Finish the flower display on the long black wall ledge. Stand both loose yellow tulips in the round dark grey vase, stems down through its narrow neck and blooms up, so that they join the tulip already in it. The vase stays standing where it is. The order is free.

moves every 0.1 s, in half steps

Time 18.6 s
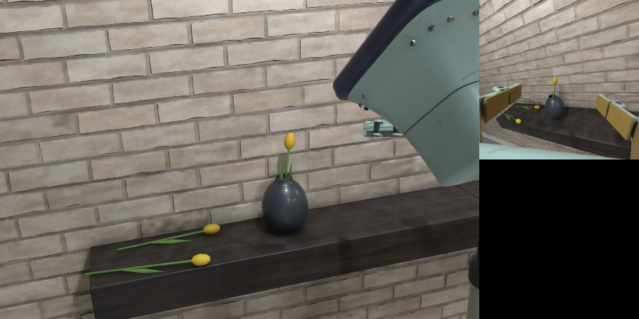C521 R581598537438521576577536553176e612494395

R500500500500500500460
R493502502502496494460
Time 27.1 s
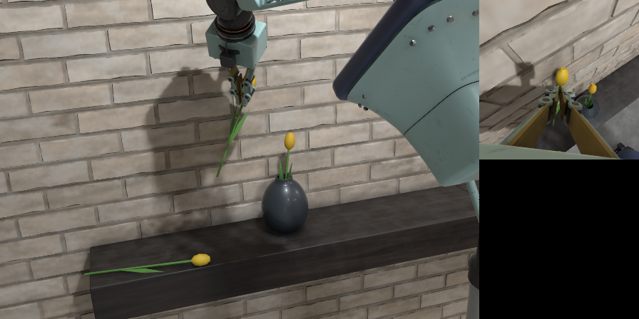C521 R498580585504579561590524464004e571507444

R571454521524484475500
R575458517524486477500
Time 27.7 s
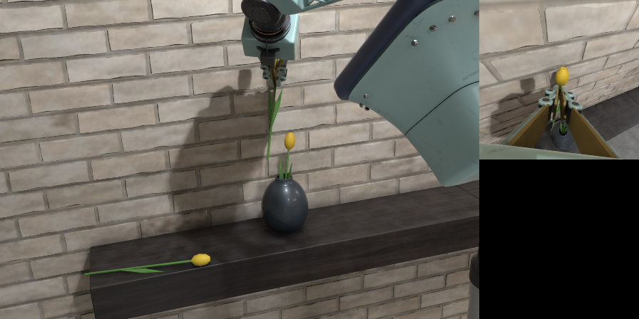C521 R519571588508564577598511481004e584500432

R513498500
R504500500
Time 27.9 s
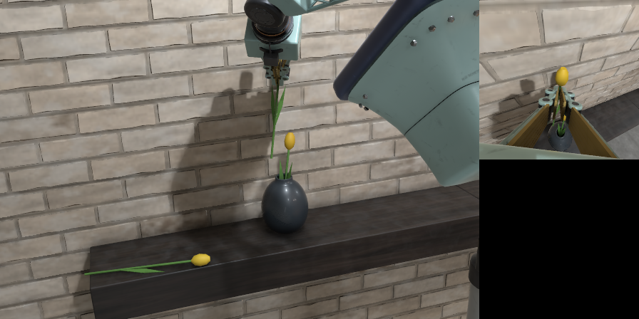C521 R520571588508563577598510481004e585500431

hold
hold
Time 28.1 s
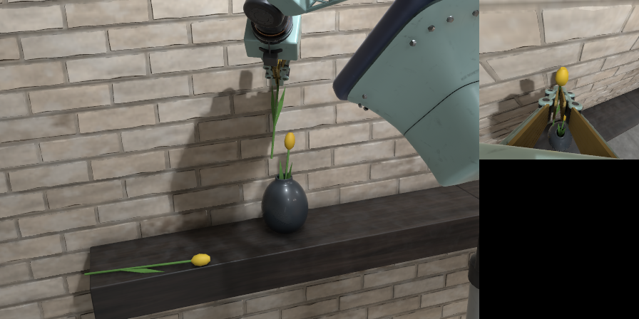C521 R520571588509563577598510481004e585500431

R507488505499510497500
R514478508499518497500
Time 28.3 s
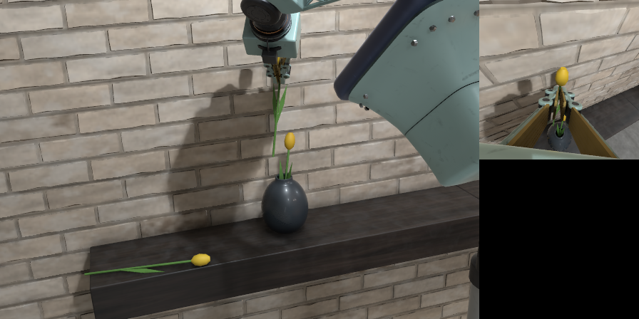C521 R521569588513563576597509477004e584500432

R518480504501526498500
R525486497501534496500
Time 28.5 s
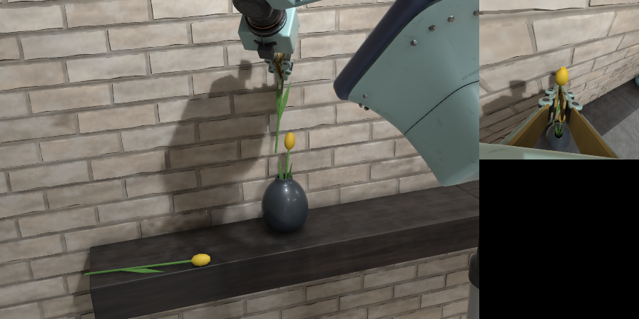C521 R524567588520563575594509467004e581501434

R519500488502536494500
R513516483502536494500
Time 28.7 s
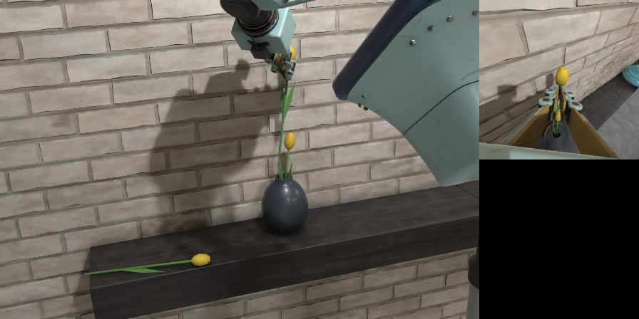C521 R525568587531563571589508455004e577503437

R509528476502538494500
R502540471500536496500
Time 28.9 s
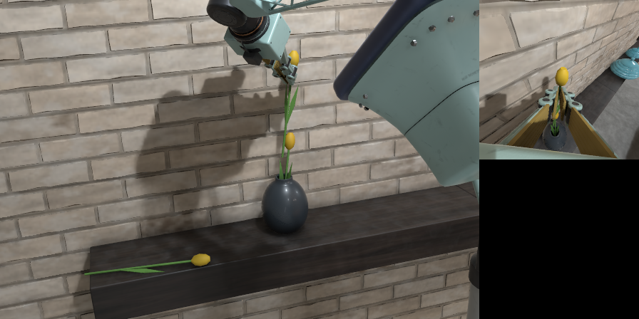C521 R526571584541562567582507444004e572505440

R493548474500526496500
R492550476501516496500
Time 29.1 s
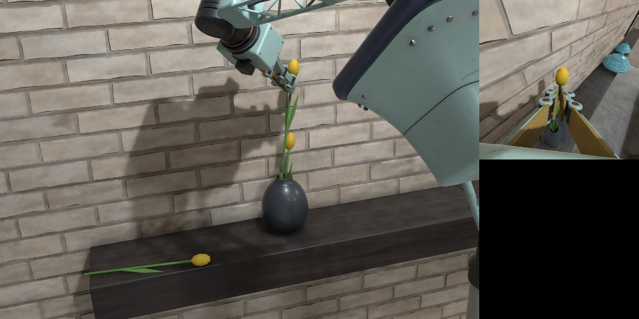C521 R525576581546562564578506437004e568507443

R489554483501508498500
R491556490498504499500
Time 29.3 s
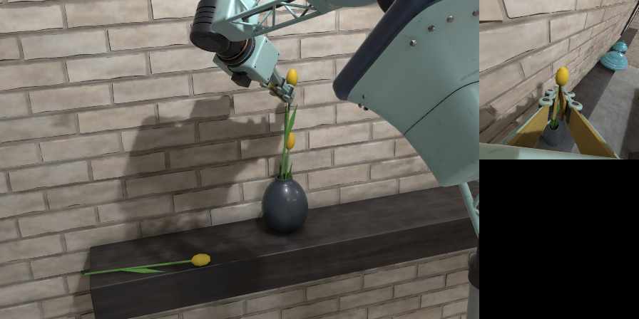C521 R524582580548561563576506436004e565508444

R493562495
R491570495
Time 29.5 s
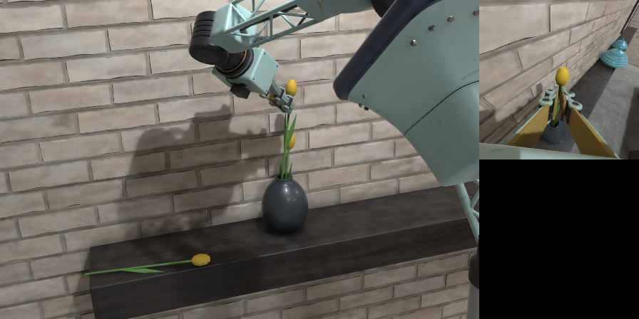C521 R523590579549561562576506435004e563509445

R489576494
R489578494
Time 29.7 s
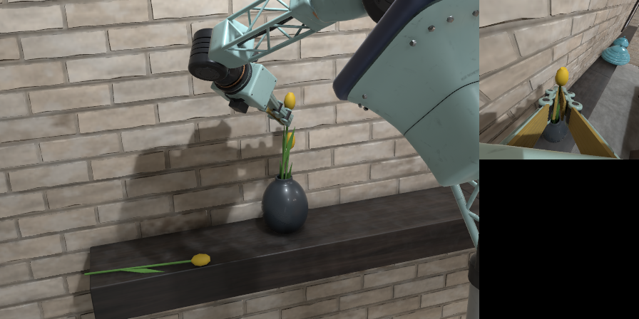C521 R522598578549561562576506435004e561510446

R491578495
R491574496
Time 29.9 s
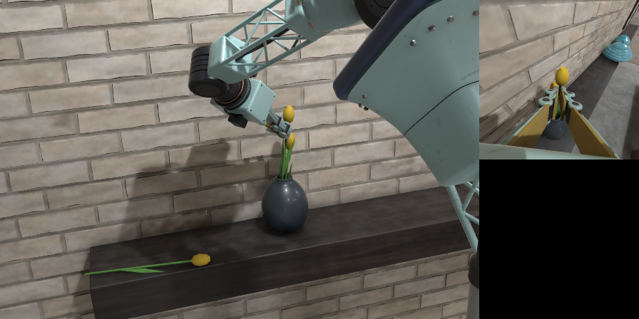C521 R521607578549561563576506435004e559512448

R491564495
R493554495
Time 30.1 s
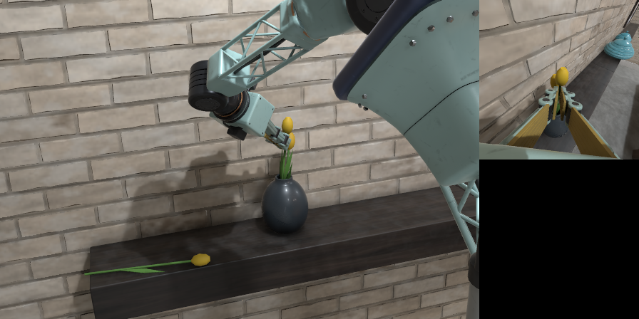C521 R520613577549561562576506435004e557513450

R495542496
R496534499
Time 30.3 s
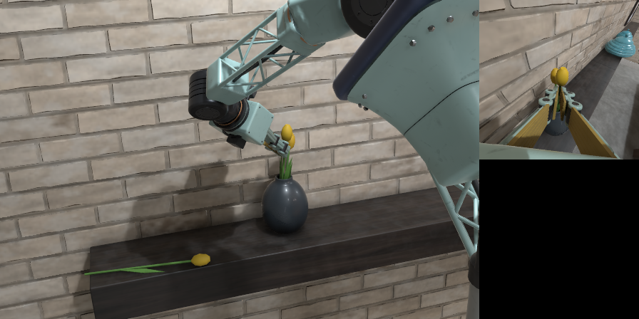C521 R520618577549561562576506435004e555514451

R498520499
R498510499
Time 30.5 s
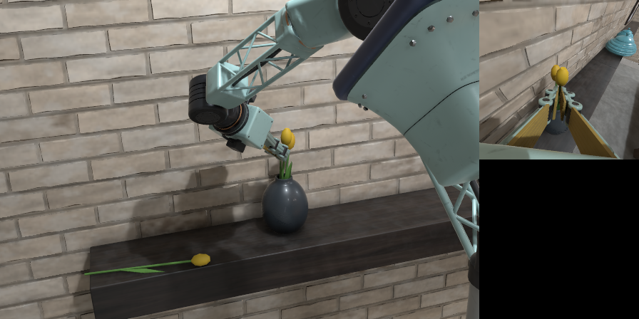C521 R519620577549561562576506435004e554515452

hold
hold
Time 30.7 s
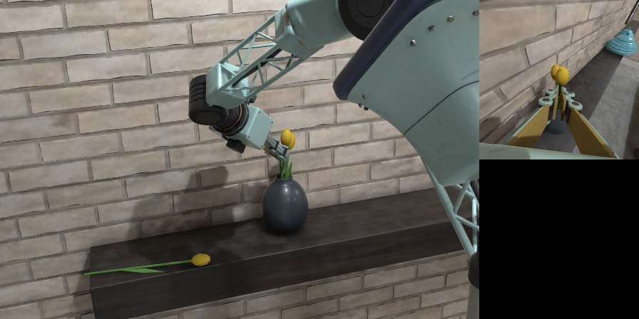C521 R519620577549561562576506435004e554515452

hold
R500500500500500500517
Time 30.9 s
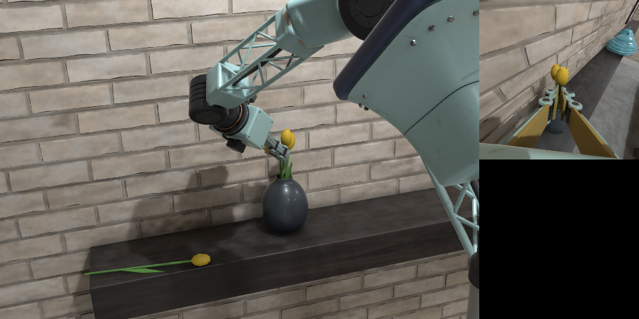C521 R519620577549562562576506435004e554515452

hold
hold
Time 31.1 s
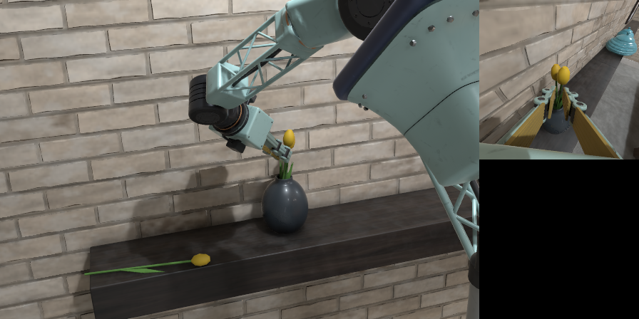C521 R519620577549561562576506435023e554515452

hold
hold
hold
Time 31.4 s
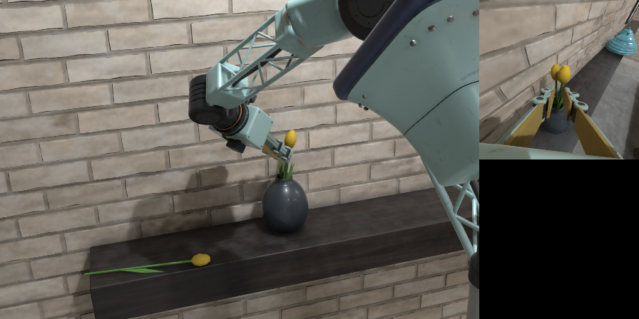C521 R519620577549561562576506435023e554515452

R490498486
R477496470499500502500
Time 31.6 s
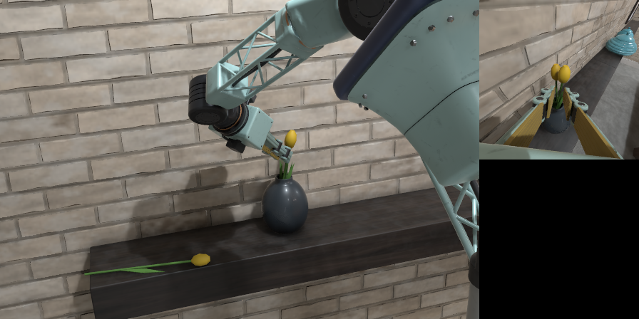C521 R519620576549562562576506435023e554515451

R462496454497502507500
R454498446494506517500
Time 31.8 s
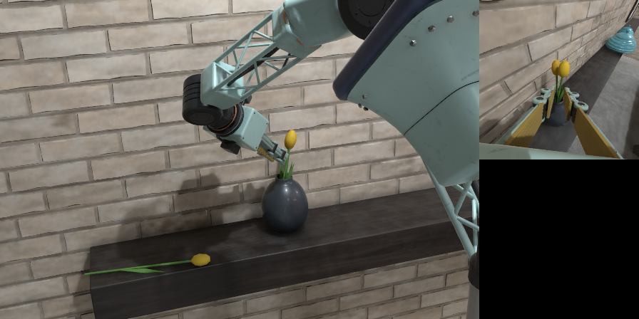C521 R516620573548562562576506435023e554514448

R453504448488510525500
R456510453484512530500
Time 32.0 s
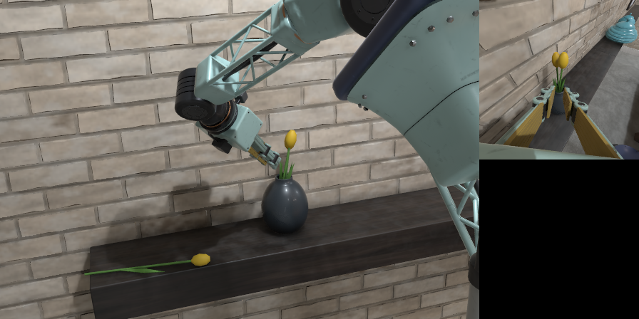C521 R509620565544569558572512432023e554513446

R458518458483512534500
R455522460485512535500
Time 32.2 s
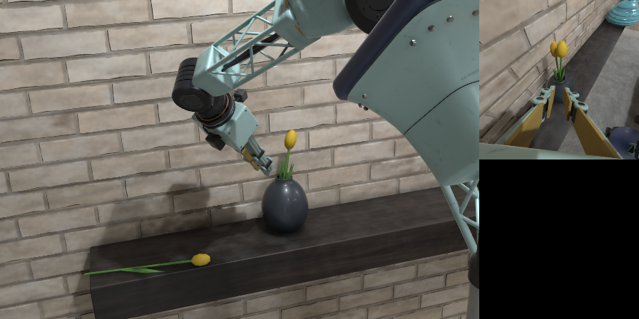C521 R505622561538577552567516428023e556512445

R455524460485512535500
R451528460485512535500
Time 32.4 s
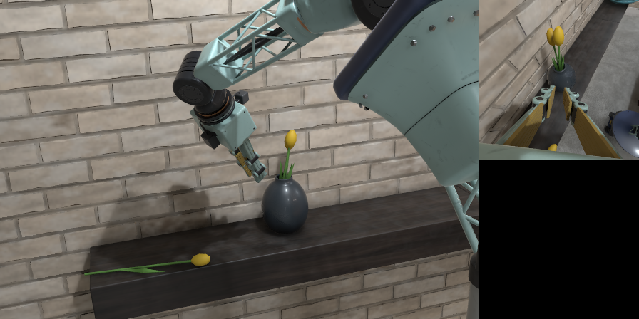C521 R500624556530583547562521424023e557511444

R452530463483512534500
R452532463482510536500
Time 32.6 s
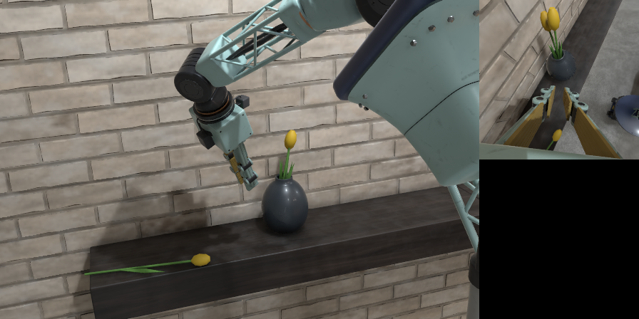C521 R495627552522588541555524420023e558510444

R453534465484510537500
R455534466484512537500
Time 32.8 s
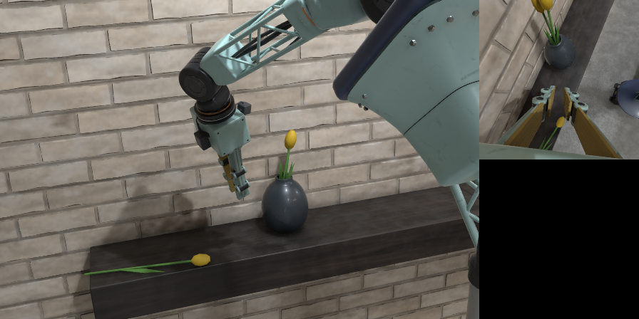C521 R489631548512592536549526417023e560510443

R453538467484512537500
R452540469484510537500
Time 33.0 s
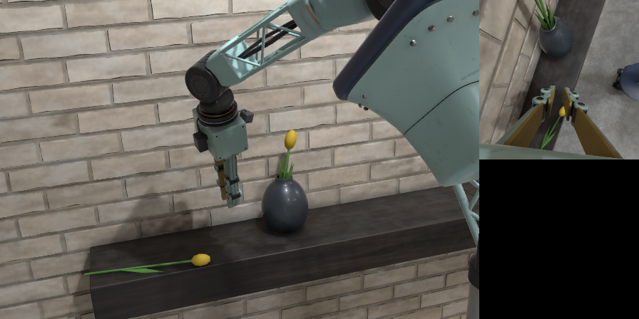C521 R484635544502595531541527413023e562509443

R452540469484510537500
R453542472484512537500
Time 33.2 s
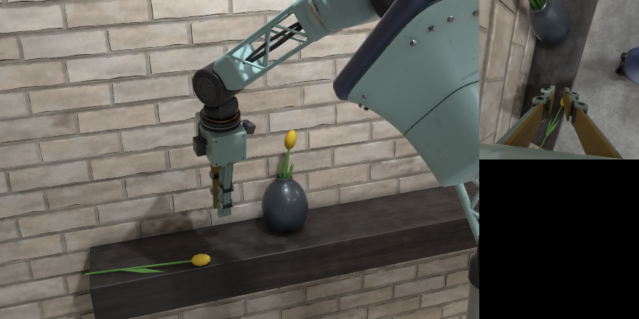C521 R479639541491596526534528410023e563509444

R452544473485512535500
R452546475484510537500
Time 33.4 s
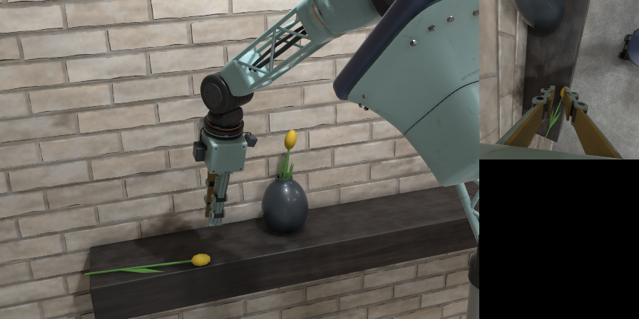C521 R474644538481596522526527407023e564509445

R455548479484510537500
R459548484485510535500
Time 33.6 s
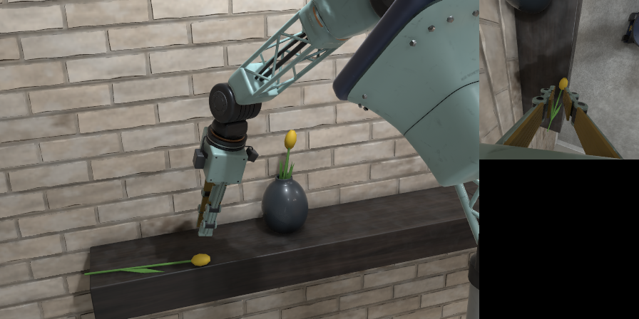C521 R469650535470594518519524405023e564510447

R461544490486510531500
R470540495489508528500
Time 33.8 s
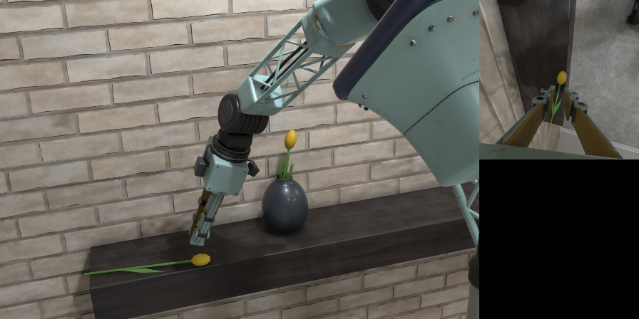C521 R464654534461591515513521403023e563511450

R482528502492506521500
R490518503495502513500
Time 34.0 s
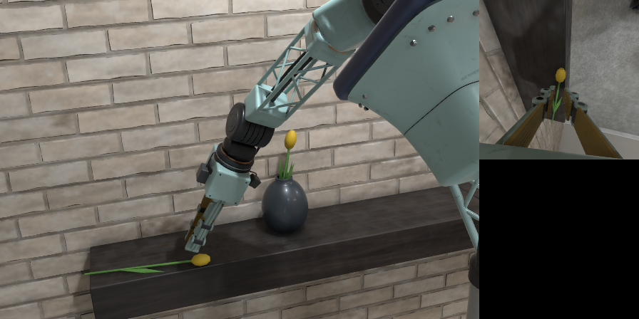C521 R462658534454588514509520402023e563512452

R496508500498500506500
hold
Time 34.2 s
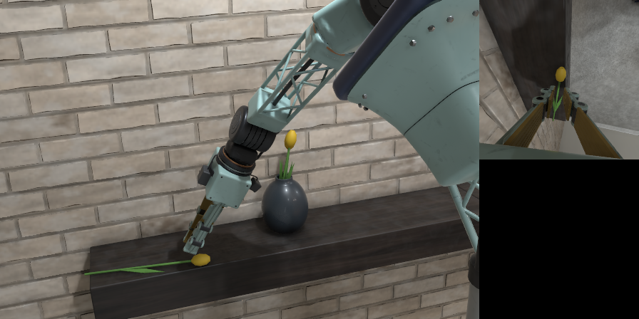C521 R461659534452587513508519402023e562512453

hold
hold
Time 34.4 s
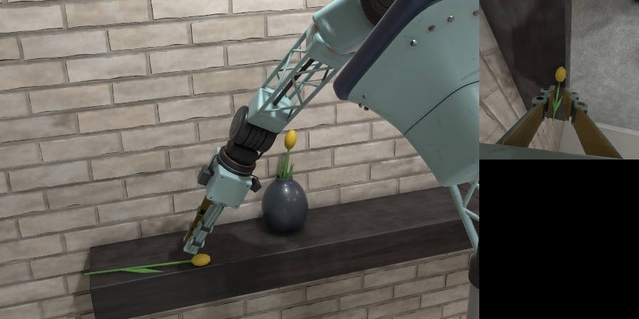C521 R461659534452587513508519402023e563512453

R490518503
R481536506
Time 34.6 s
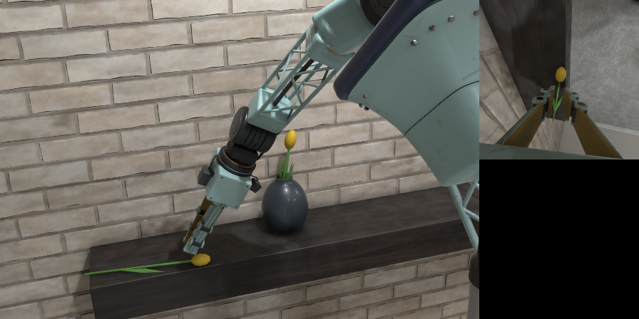C521 R461660534452587513508519402023e562513454

R476544508
R478538507
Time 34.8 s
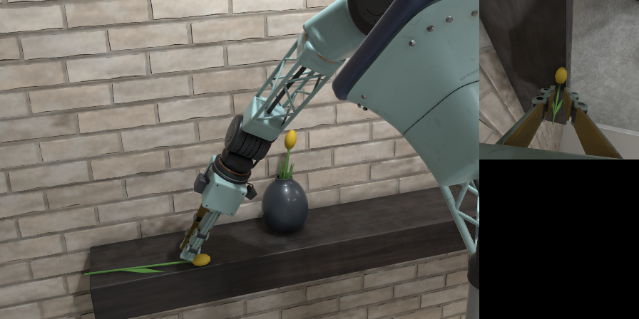C521 R458665535452587512508519402023e558515457

R481530504
R484526503
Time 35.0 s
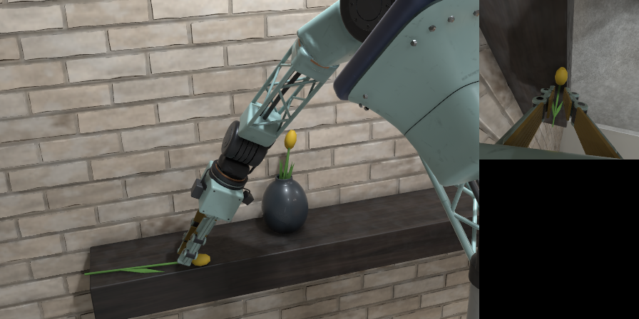C521 R456669536452587512509519402023e556517459

R491514501
R496508500
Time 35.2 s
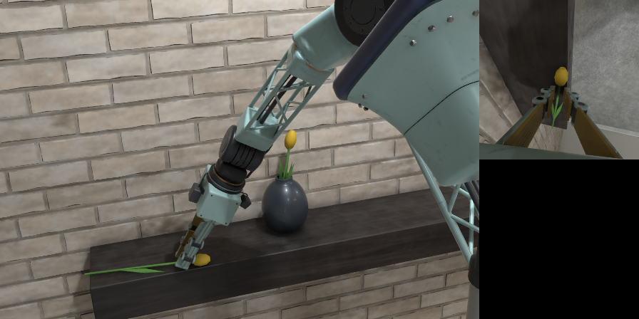C521 R455671536452587513508519402023e554518460

hold
hold
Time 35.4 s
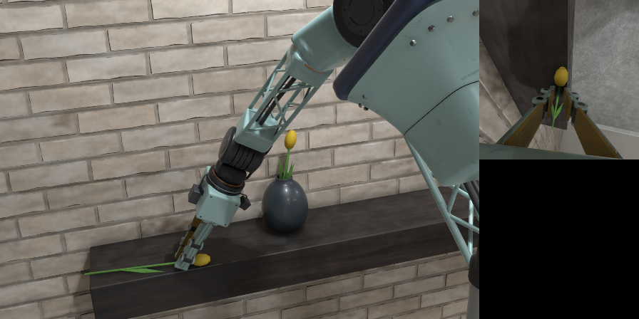C521 R454671536452587513508519402023e554519460

hold
hold
R500500500500500500485
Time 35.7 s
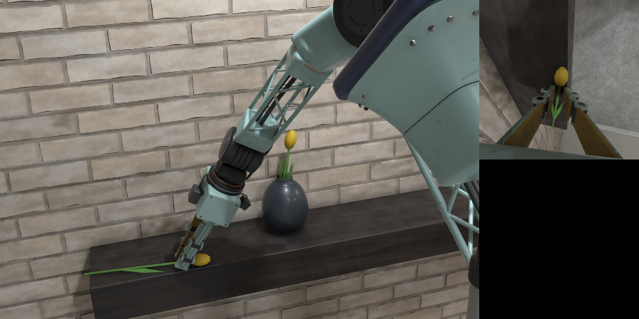C521 R454671536452587513508519402023e554519460

hold
hold
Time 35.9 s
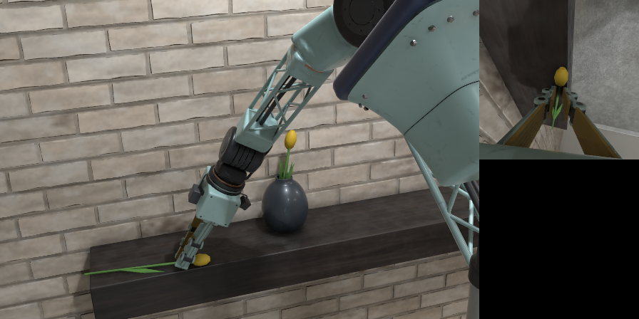C521 R454671536452587513508519402011e554519460

hold
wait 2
R500500500500500500495
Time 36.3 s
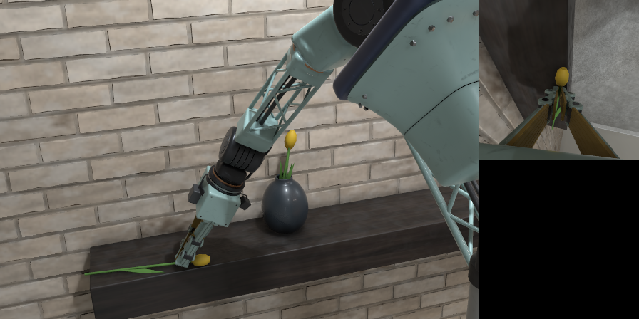C521 R454671536452587513508519402006e554519460

hold
hold
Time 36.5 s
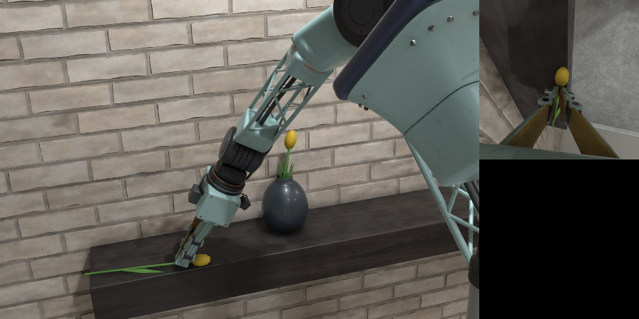C521 R454671536452587513508519402005e554519460

hold
hold
hold
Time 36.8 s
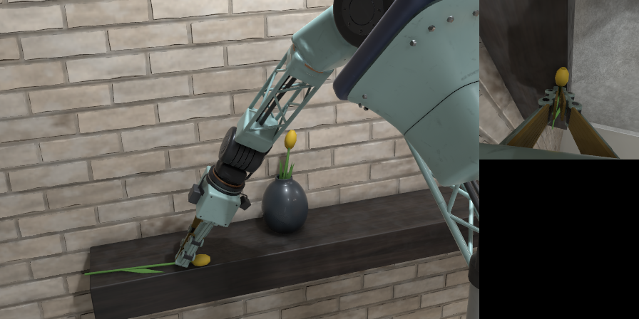C521 R454671536452587513508519402004e554519460

R501476498501498496500
R501450496503498493500
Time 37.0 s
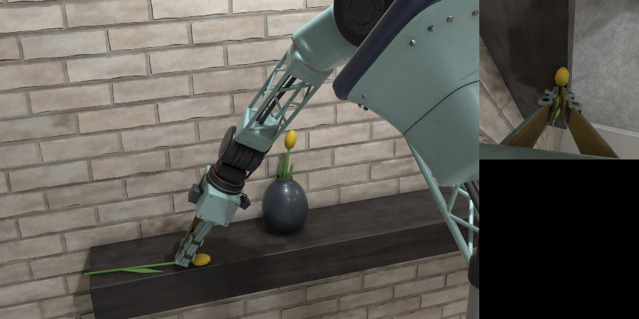C521 R454669536452587513509519402004e555518459

R504426500503496486500
R504416506505494481500
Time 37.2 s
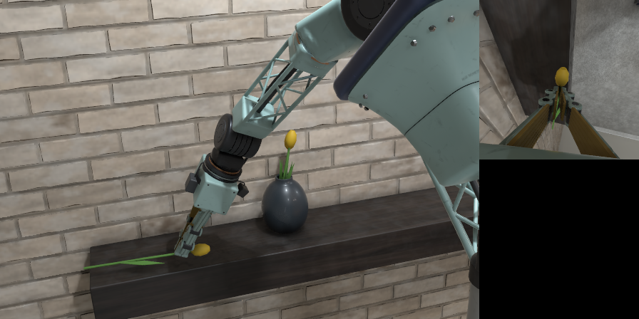C521 R455661535456589513511520403004e557515455

R506410513507492477500
R507404520507492475500
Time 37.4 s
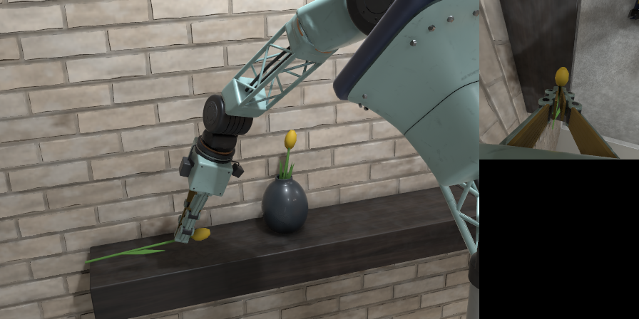C521 R456651536463592514516521404004e558514452

R510402530508490473500
R512404537511490472500
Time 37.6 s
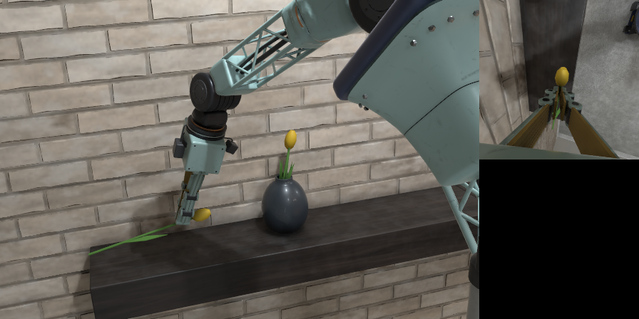C521 R457641539471595515522522405004e558513450

R512408543511490470500
R513410545511490470500
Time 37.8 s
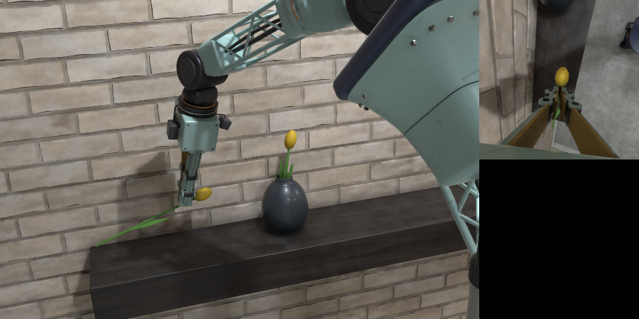C521 R458630544481596518528523407004e556514450

R513414552512490468500
R516416555513488466500
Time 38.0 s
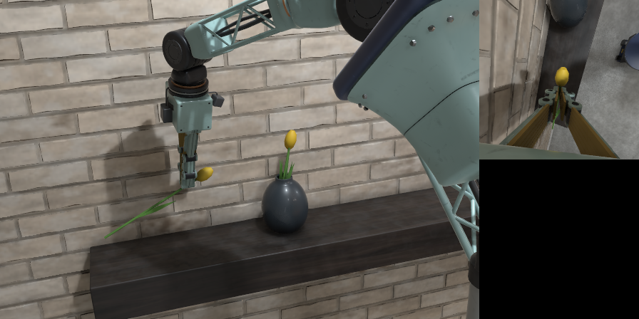C521 R460620549491597521535523409004e552516452

R517420556513488466500
R519424556513488466500
